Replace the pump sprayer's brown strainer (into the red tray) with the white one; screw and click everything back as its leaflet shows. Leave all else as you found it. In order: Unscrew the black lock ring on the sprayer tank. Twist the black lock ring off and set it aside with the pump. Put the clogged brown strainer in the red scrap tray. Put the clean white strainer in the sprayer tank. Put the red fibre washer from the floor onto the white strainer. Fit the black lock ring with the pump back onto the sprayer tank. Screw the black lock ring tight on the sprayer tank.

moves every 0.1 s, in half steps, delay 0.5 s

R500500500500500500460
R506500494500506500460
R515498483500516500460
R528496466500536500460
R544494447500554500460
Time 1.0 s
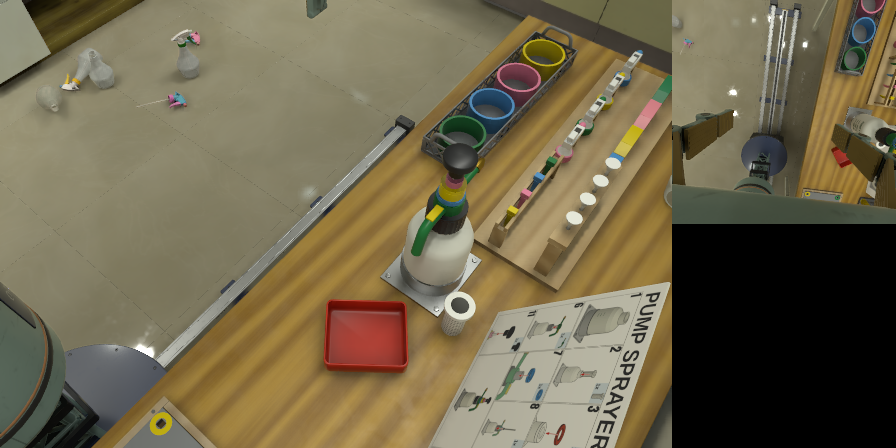C557 R472620434500600500578500437176e405459375

R556492433500568500460
R561492428500572500460
R561490428498574499466
R561492428498574499500
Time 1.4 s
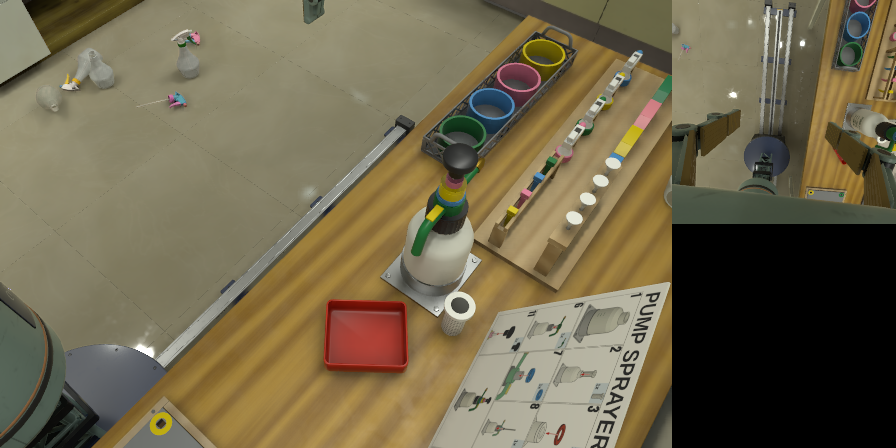C557 R474620432500600500572500431151e405459374

R563492426498574499500
R563492426497574498500
R561492428497574498500
R561492428497574498500
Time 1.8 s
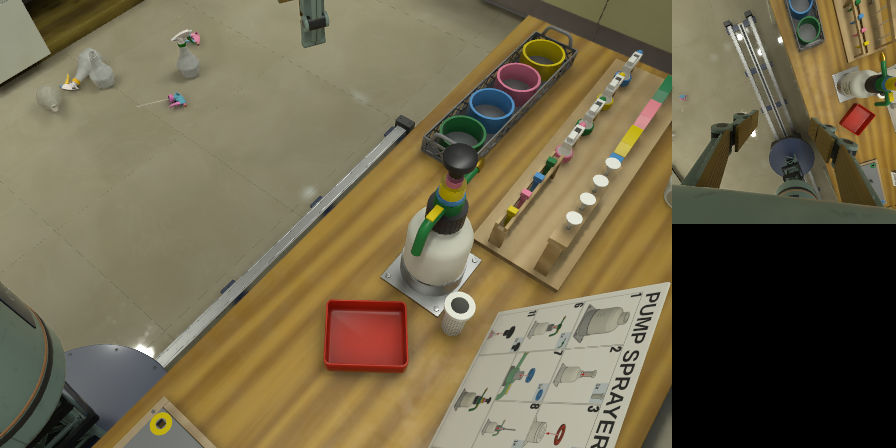C557 R486618418499600501531501405093e410459368

R563492426497574498500
R563490429497574498500
R561492428497574498500
R561492428497574498500
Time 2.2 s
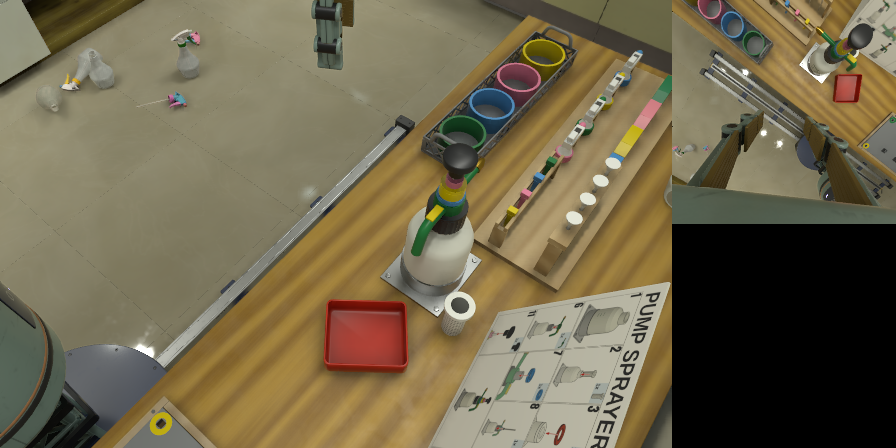C557 R499616403499600501475501403080e416459360

R561492428498574499500
R561490428498574499500
R561492428497572498500
R558494433497570498500
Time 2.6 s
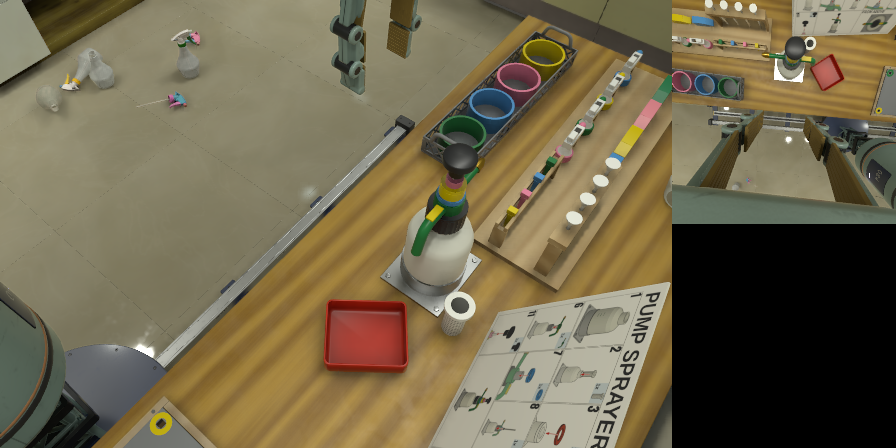C557 R512614387499600501428500431080e422461353

R548494445497558498500
R533494462497540498500
R517498480498520496500
R507500493498506496500
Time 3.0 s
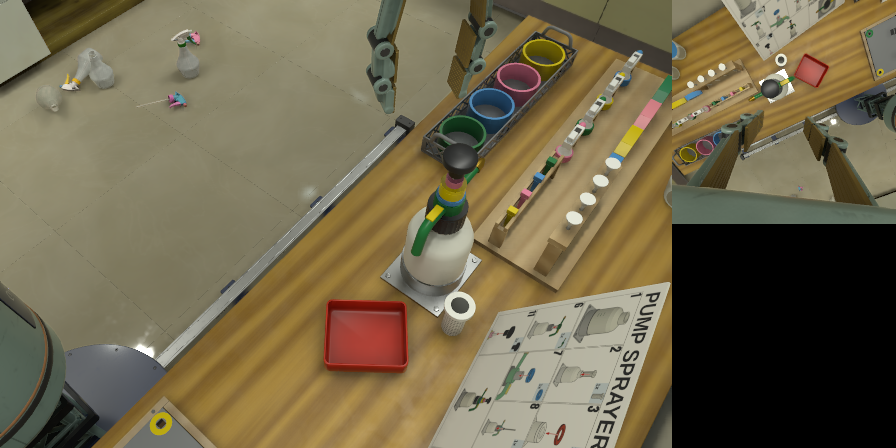C557 R526612372499600501402499479080e429464346

hold
R499500502
hold
hold
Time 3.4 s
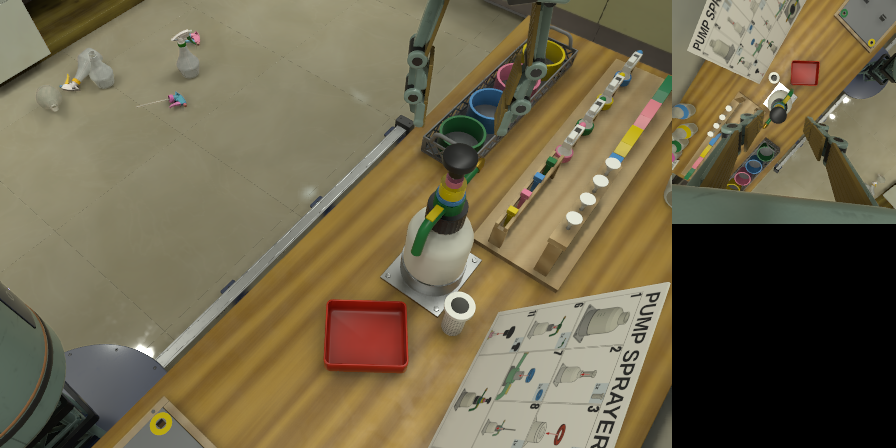C557 R535611361499600501401499517081e435467341

hold
R502508504500512500494
R504520505500524500500
R507534507500540500500
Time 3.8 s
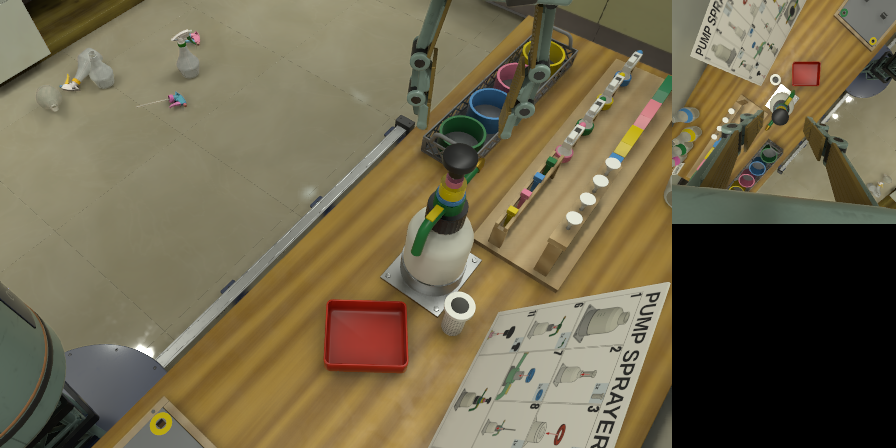C557 R535611361500600500402500518080e435467341

R511542509500552500500
R511550512500554500500
R508558510500548500500
R504568505501530498500
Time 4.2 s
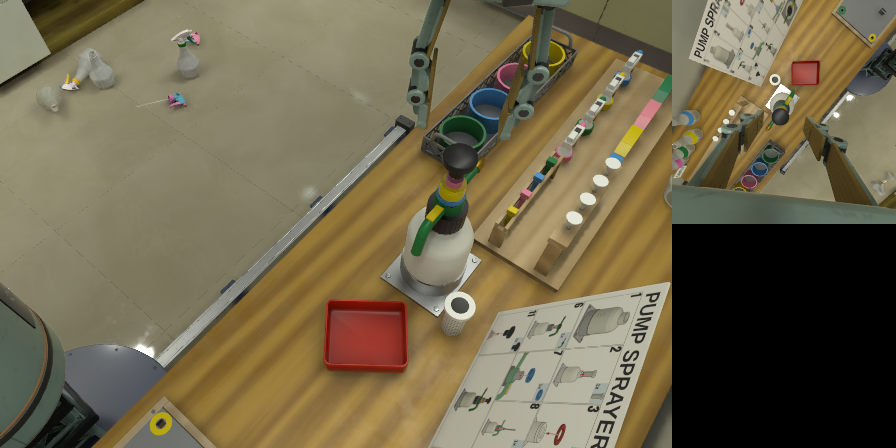C557 R535612361500600500403500523080e435467341

R502578501501512498500
R500586500
R500586500
R500584500
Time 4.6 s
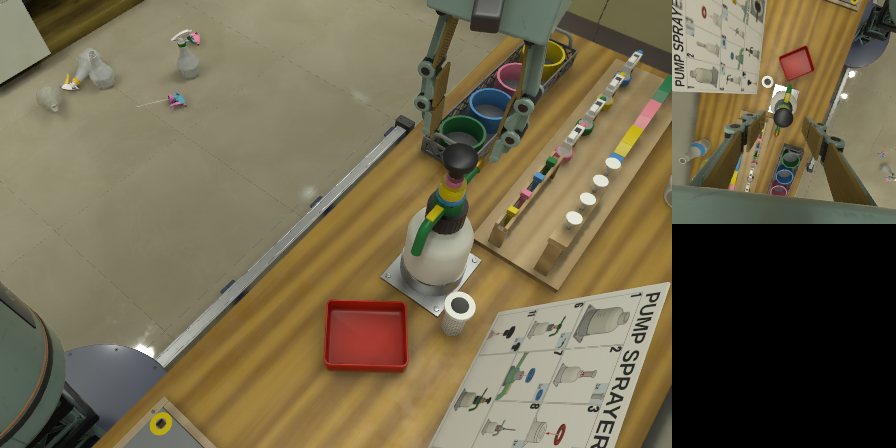C557 R537622363499600500417500556074e441471343

R500584500
R500582500
R498574499
R498554499
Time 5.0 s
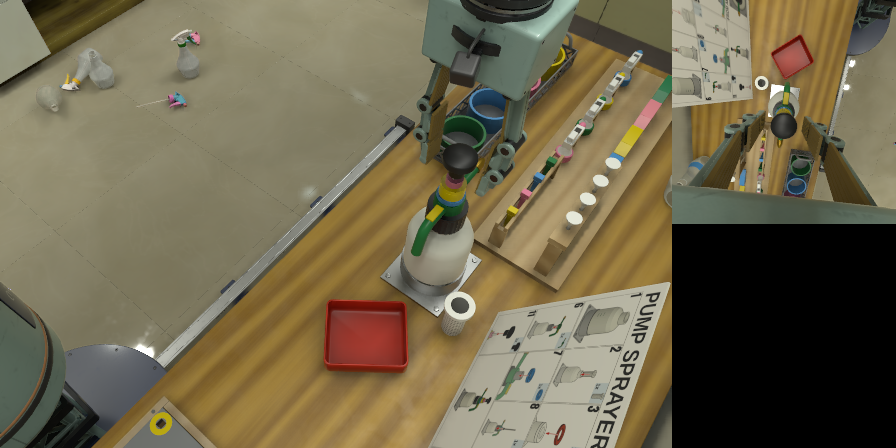C557 R538639364499600500423500564075e449477345

R500536500501500498471
R500514500
hold
hold
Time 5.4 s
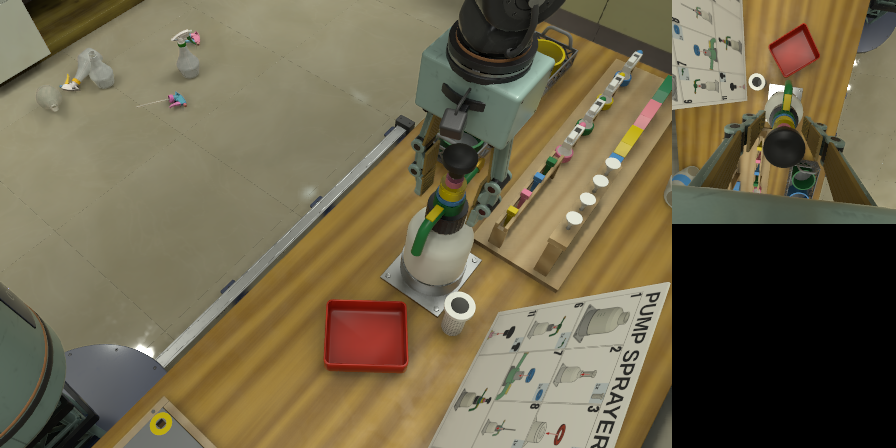C557 R538656364499600500423500564074e458485347

hold
hold
hold
hold
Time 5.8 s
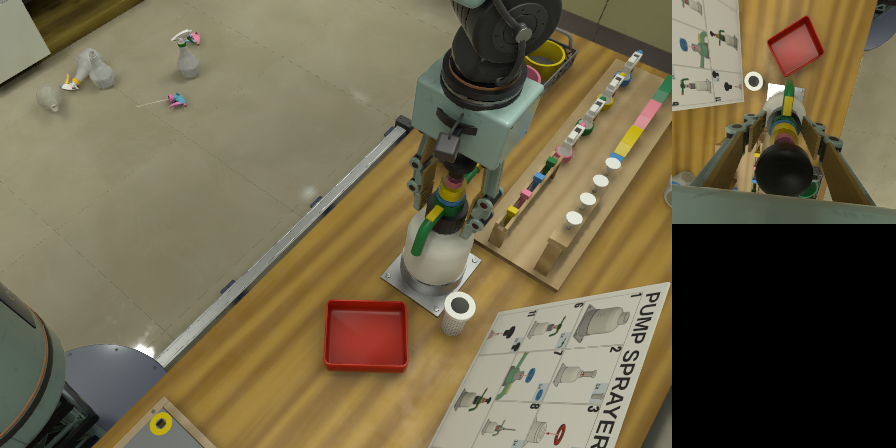C557 R538663364500600500423500564064e462490348

R500500500500496500500
R500500500500492500500
R500500500500488500500
R500500500500486500500
R500498500500482500500
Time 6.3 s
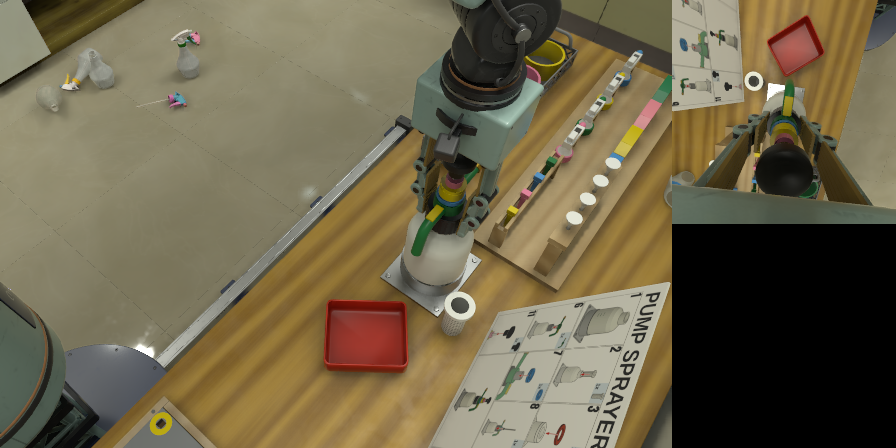C557 R538663364500600500423500564057e462489348

R500498500500478500500
R500498500500470500500
R500498500500464500500
R500498500500456500500
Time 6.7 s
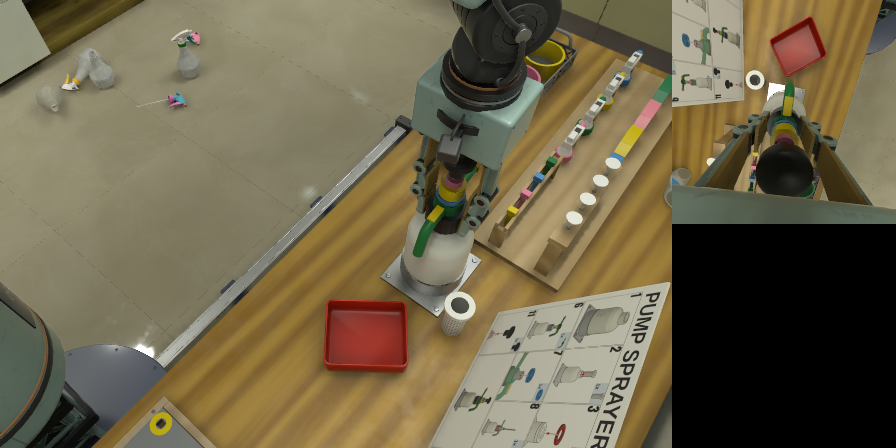C557 R538663364500600500420500559057e462489348

R500498500500448500500
R500498500500436500500
R500498500500424500500
R500498500500418500500
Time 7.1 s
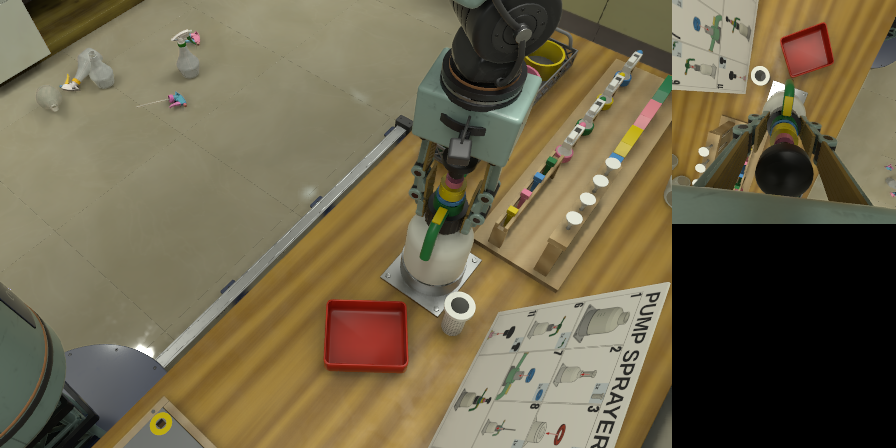C557 R538663364500600500410500544057e462489348

R500498500500416500500
R500498500500416500500
R500498500500416500500
R500498500500416500500
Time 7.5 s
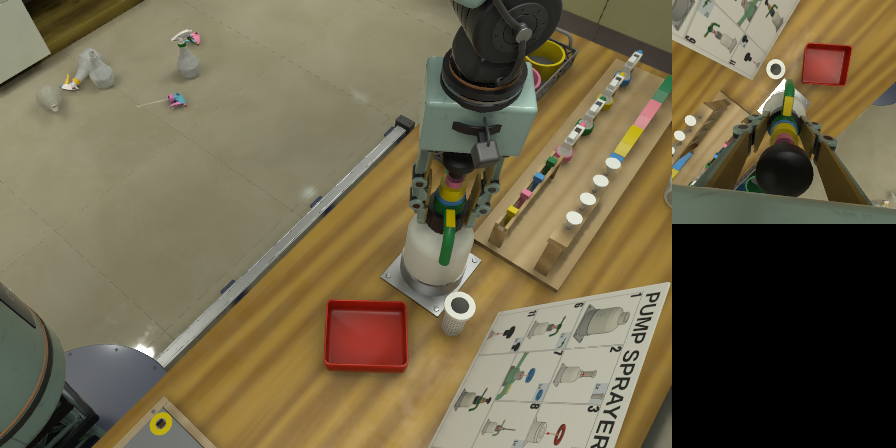C557 R538663364500600500400500504057e462489348

R500498500500416500500
R500498500500416500500
R500498500500416500500
R500498500500416500500
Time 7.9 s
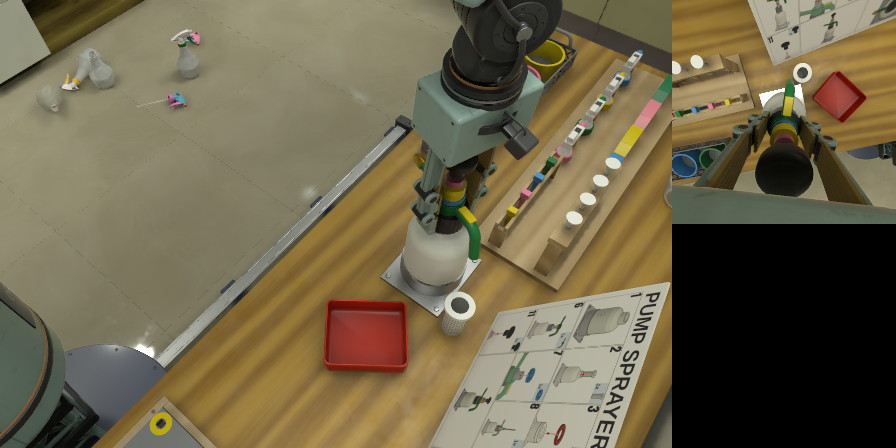C557 R538663364500600500417500445057e462489348

R500498500500416500500
R500498500500416500500
R500498500500416500500
R500498500500416500500
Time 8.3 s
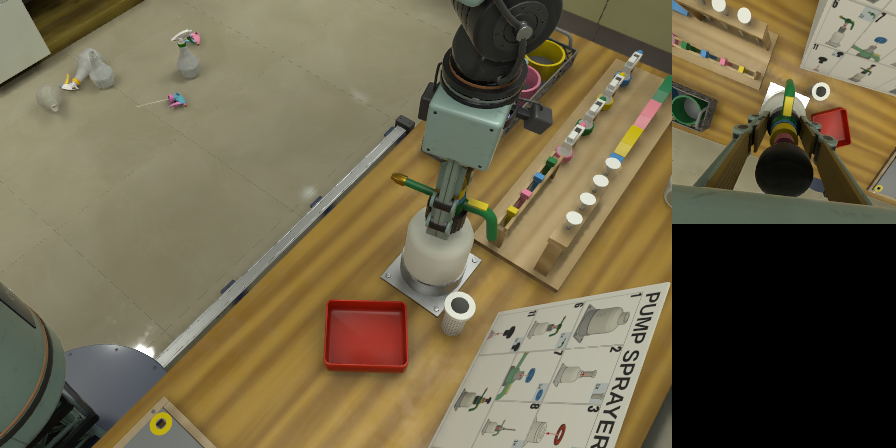C557 R538663364500600500465500406057e462489348

R500498500500416500500
R500498500500416500500
R500498500500416500500
R500498500500418500500
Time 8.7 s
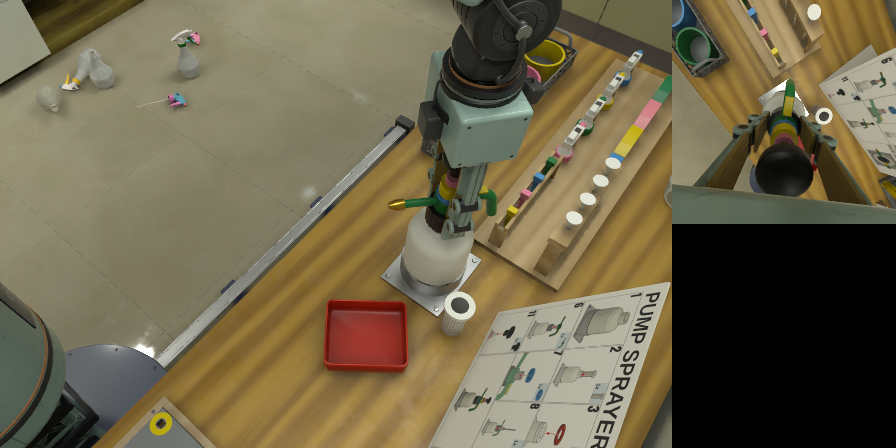C557 R538663364500600500526500403057e461489348

R500498500500416500500
R500498500500416500500
R500498500500416500500
R500498500500416500500
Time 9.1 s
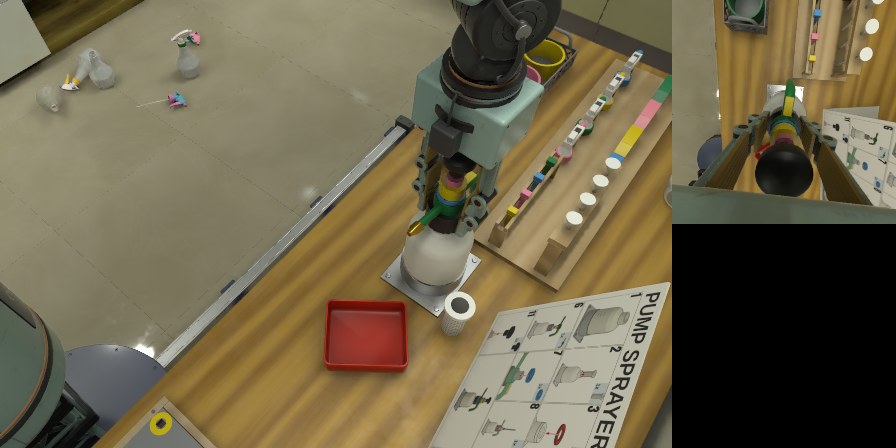C557 R538662364500600500578500437057e461489348

R500498500500416500500
R500498500500434500500
R500498500500468500500
hold
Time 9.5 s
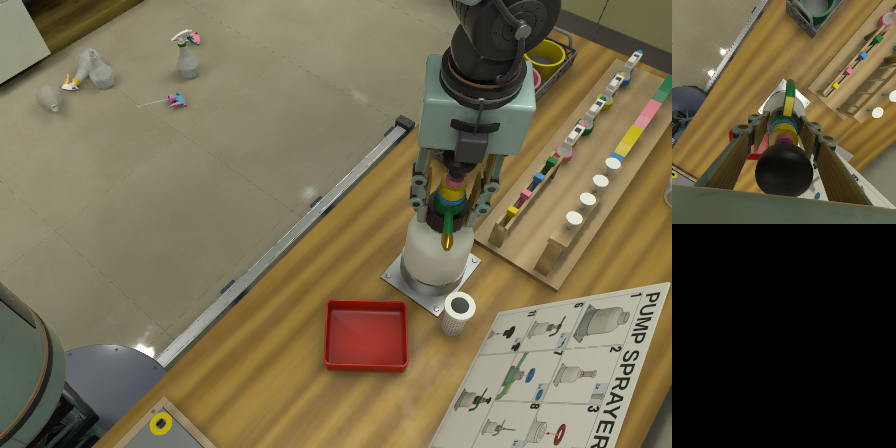C557 R538662364500600500600500494057e461489348

hold
R500500500500500500515
hold
hold
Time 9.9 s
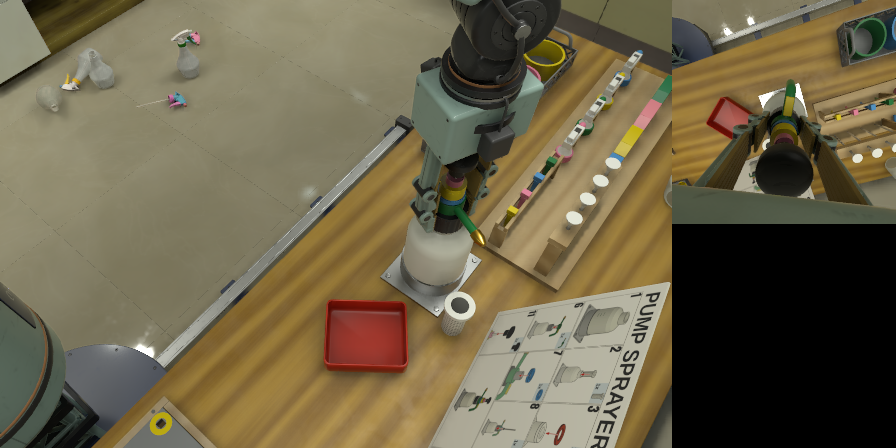C557 R538662364500600500589500545057e461489348

hold
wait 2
R500498500
R500486500
R500472500
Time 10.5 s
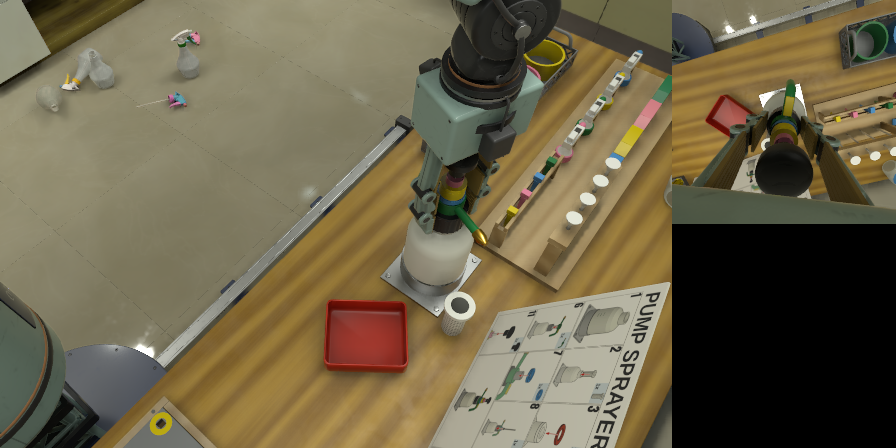C557 R538662364500600500589500546071e461489348

R500448500
R500434500500504500500
R500438500500520500500
R500458500499538502500
R500480500501560503500
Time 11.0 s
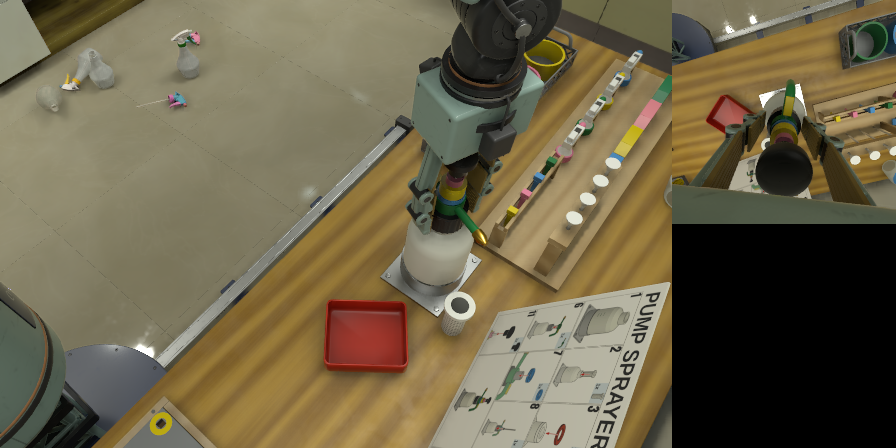C557 R538661364500600500589500546073e461488348

R500494500502576501500
R500500500500582500500
R500502500499582502500
R500500500499582502500
